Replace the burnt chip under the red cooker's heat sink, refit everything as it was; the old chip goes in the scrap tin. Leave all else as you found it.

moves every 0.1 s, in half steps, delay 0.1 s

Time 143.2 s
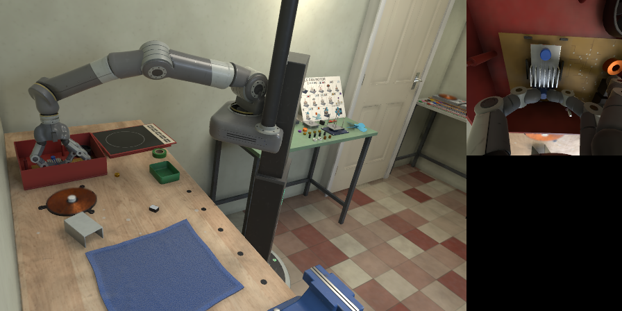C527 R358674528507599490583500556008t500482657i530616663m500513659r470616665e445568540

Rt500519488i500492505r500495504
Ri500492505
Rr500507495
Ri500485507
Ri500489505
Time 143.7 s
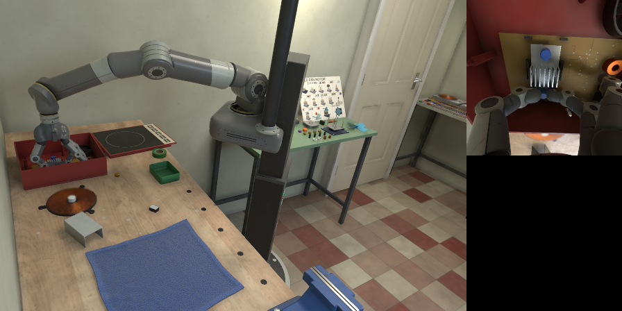C527 R358673528507599490583500556008t500482657i530605671m500513660r470608670e445568540

Ri500490504r500508494
Ri500492502r500508494
Ri500492502r500507494
Ri500493502r500508493
Ri500496501r500506494
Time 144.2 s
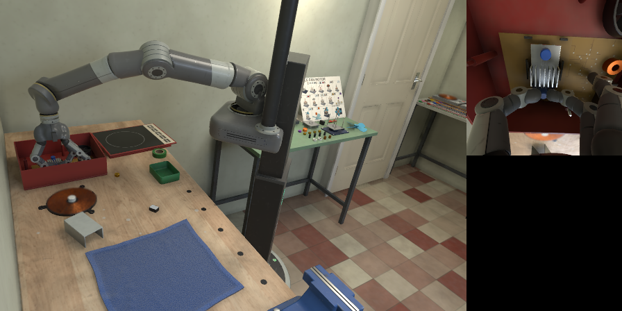C527 R358673528507599490583500556008t500482657i530589677m500513660r470620661e445568540

hold
hold
R502498501495500502500
R502498501489498502500
R502498501489498502500
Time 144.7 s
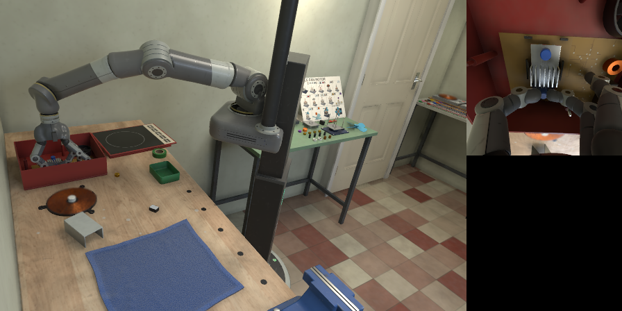C527 R358673528506599489583501556008t500482657i530585678m500513660r470621660e445567540

R502500501489500502500i500499500r500507494
R502502501488500504500i500498501
R502502501485500505500i500496501
R501506503486500503500i500494502m500469476r500503497
R502510501488500504500i500492503
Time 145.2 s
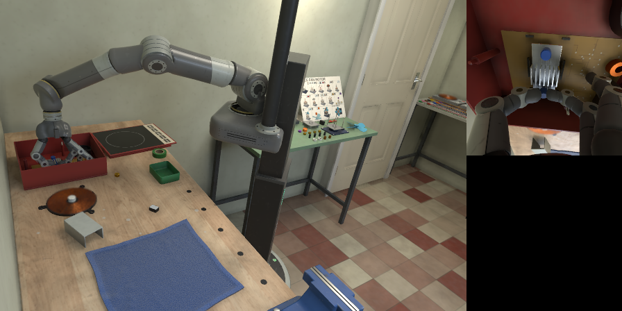C527 R358672528505598480582507556007t500483657i530587677m500513661r470625657e444564544

Ri500490504
R500512500492500504500
R500514500
hold
R500512500t500501500i500530486m500488493r500500499
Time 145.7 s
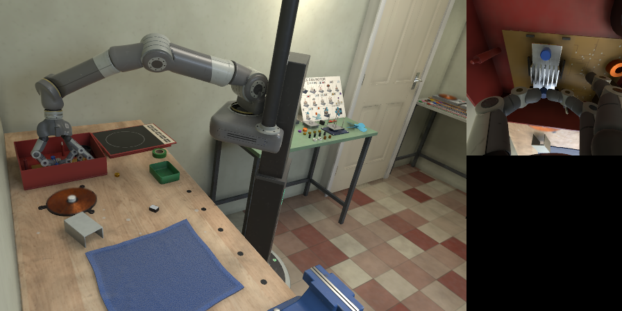C527 R358672528506597478582508557007t500483657i530587678m500513661r470624657e444563545

R500502500495500502500t500503499i500535482m500494497r500499501
R501488503498500499500t500505498i500525487m500491495r500496504
R499470502t500507497i500499501r500493505
R500466500499500502500i500492505r500491507
R500454500i500492505r500492506
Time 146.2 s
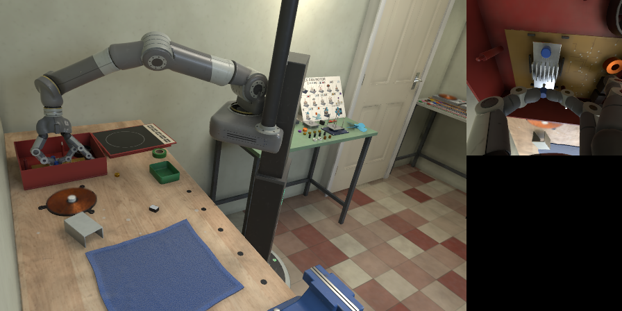C527 R358668528506597477582508557008t500482658i530612667m500513661r470617664e444561545

R504438499i500492505r500492505
R524430498501500498500i500492505m500490495r500492505
R549434494503500497500i500492505r500492505
R574458489506500496500i500494503r500492505
R592486487508500496500
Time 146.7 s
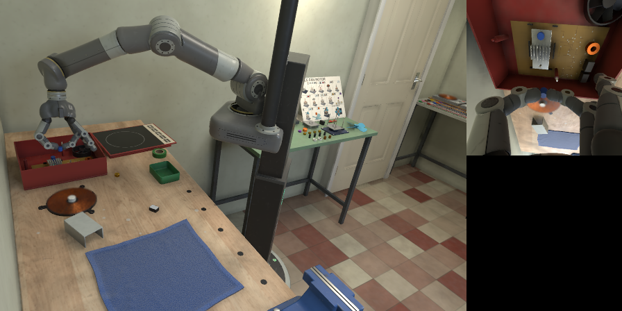C527 R366652528506598479582507557008t500482658i530600674m500513661r470605671e451548543

R601500486508502495500
R601500486508502495500i500498501r500497501
R600500488508500495500
R600502488510500495500
R599508485510500495500i500498500r500497501
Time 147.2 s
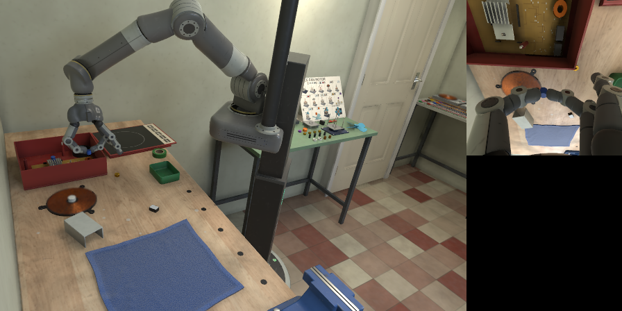C527 R393651524509598485583501556008t500482658i530596676m500513661r470599675e469532536

R592520487508500495500e553480472
R567548491507502494500r500496501
R541578494
R518592498
R506586502
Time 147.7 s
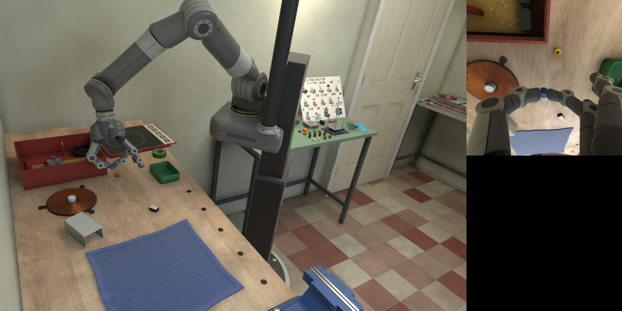C527 R412664521512599490583495555008t500482658i530594676m500513661r470594676e479529529

R501566503
R500544500
R500520500
hold
R500498500
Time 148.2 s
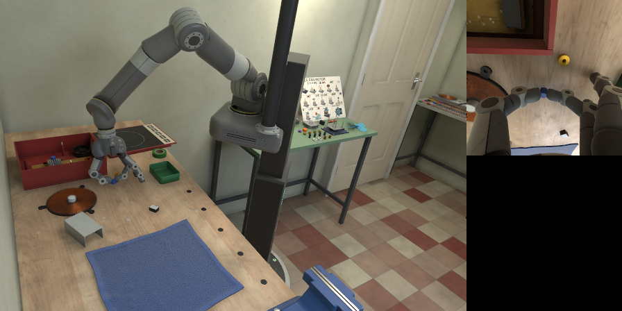C527 R412678521512599490583495555008t500482658i530594676m500513661r470594676e472538525

hold
R500502500
R500506500
R498510499502500501500
R498512499
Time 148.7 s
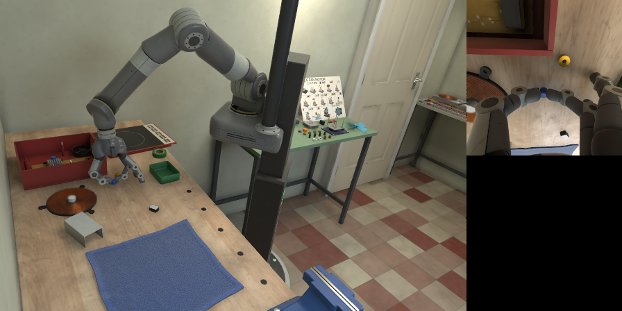C527 R412678521512599491583495555008t500482658i530594676m500513661r470594676e472539525

R500514500
R500512500
hold
hold
R501506503497498503500
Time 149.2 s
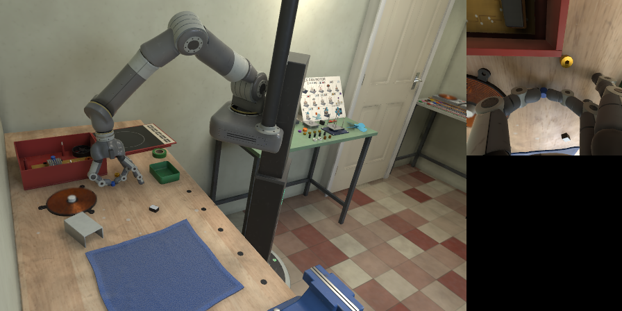C527 R412680521513599493583493555008t500482658i530597674m500513661r470594676e472541524

hold
R501506503
Rt500505498i500498501m500493497
Rt500502499i500499500m500497499
Rt500499500i500501500m500501500
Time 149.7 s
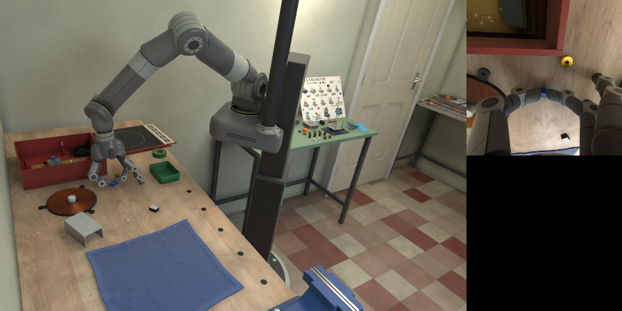C527 R412680521513599493583493555008t500482658i530597674m500514661r470594676e472541524

Rt500498500i500500501m500502500
Rt500496499i500500501m500503499
Rt500495499i500498501m500504499
Rt500495500i500512493m500506499r500514493
Rt500498500i500517490m500504499r500517491
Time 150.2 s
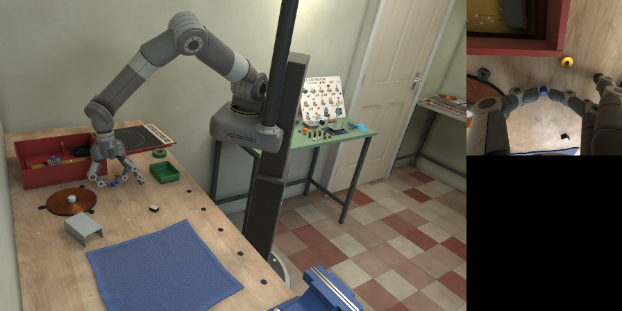C527 R412680521513599493583493555015t500479658i530599674m500517661r470594676e472541524

Ri500524484r500521488
Rt500501500i500518486r500515490
Ri500509493r500512492
Rr500509493
Ri500502498
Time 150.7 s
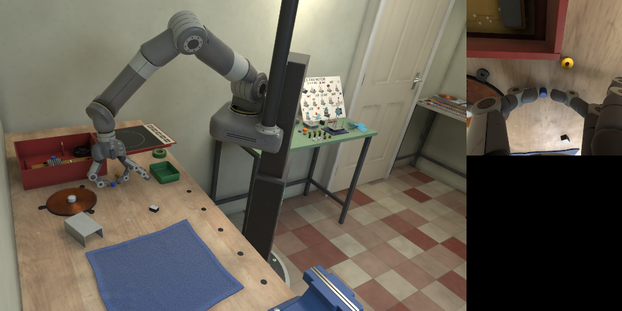C527 R412681521512599492583494556021t500477658i530624658m500521660r470621661e472541524

Ri500501499
Rr500503497
R500496500t500498500m500502500
R500474500
R500448500
R502422501
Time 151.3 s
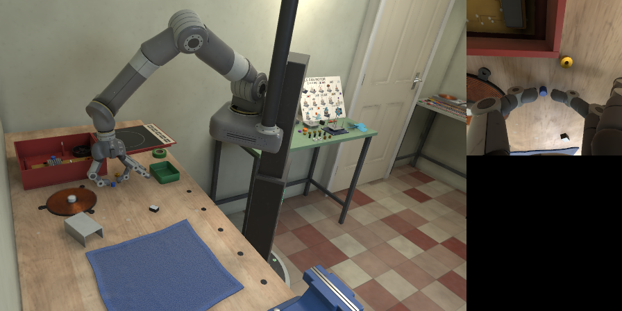C527 R412678521512599492583495556023t500476658i530625657m500522660r470622659e473539525

R497404501
R478402507502500501500
R454416515506500502500
R427448524507500505500
R405480531508500507500
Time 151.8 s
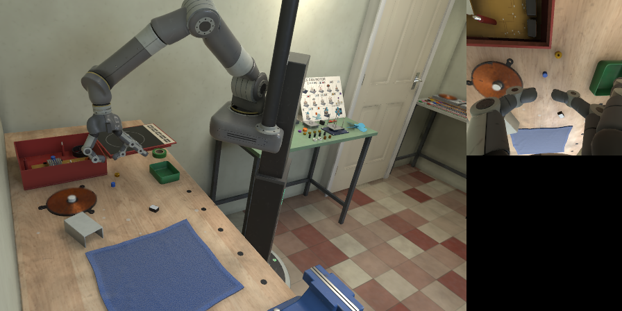C527 R409656522511599492583495555024t500475658i530625657m500523660r470622659e480528530

R395498536510498508500
R395500536509498510500
R396500534507500511500
R397500537509500512500
R397502537509498510500
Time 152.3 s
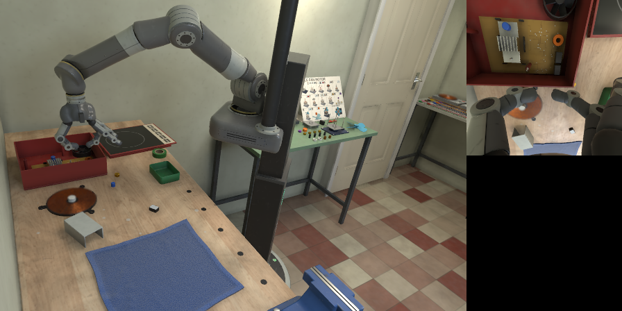C527 R379651532503600501583497556024t500475658i530625657m500523660r470622659e466539531

R396502534509498510500
R401506532507500511500
R410512531507500511500
R441524521
R473534509
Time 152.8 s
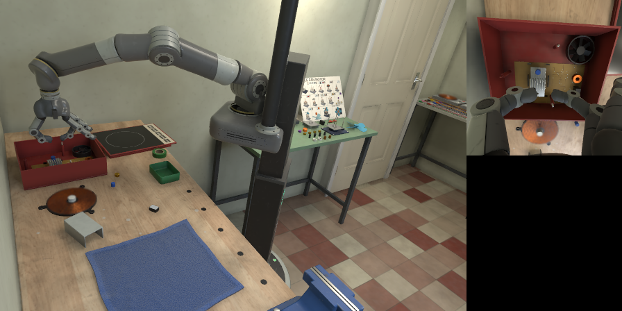C527 R352653542495599510583498556024t500475658i530625657m500523660r470622659e450557538

R493524502501498504500
hold
R501498498
hold
R500504500
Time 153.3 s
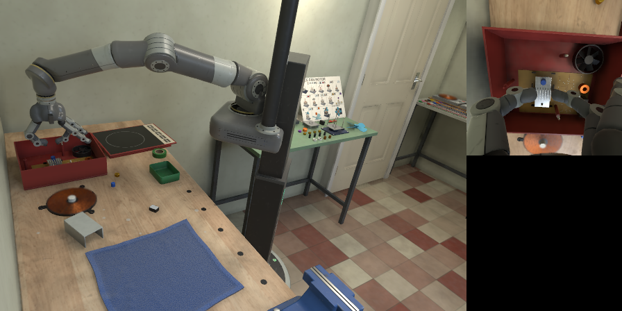C527 R348657543493599510582500557024t500475658i530625657m500523660r470622659e448561539

R500522500500502500500
R500542500498502499500
R500558500
R500562500500500500500
R500548500
